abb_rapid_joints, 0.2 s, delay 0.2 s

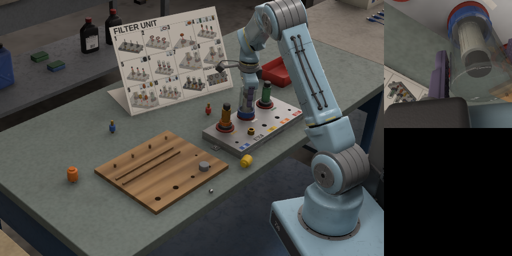R joints 70 36 -22 97 2 57 77, 105 -528 952, 0 -1 -100, 21 98 -1, 62. Torso joints 511. Base. Camera 802 1040 1918, -26 -80 -55, -96 29 4
MoveAbsJ [70.4,36.5,-21.8,97.4,1.7,57.3,77.1], vmax, fine, tool0;
g_MoveTo 62.0;
Set_torso [511.2];
Set_base [0.0,0.0,0.0];

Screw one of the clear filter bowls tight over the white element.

MoveAbsJ [77.4,34.6,-7.3,98.1,-9.6,55.1,38.8], vmax, fine, tool0;
Set_base [-0.2,-0.1,0.0];
